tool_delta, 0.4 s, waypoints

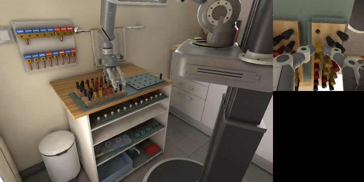R -155 400 915, 3 100 -4, 61 -5 -79, 14, tips 0 -19 176, 30 111 167, 0 18 179, -30 111 168. Base. Camera 485, 0 45 89, 100 -1 0

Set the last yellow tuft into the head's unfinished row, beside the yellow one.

R503500484500500500509t500494500i500504497m500504500r500504497 B500500499
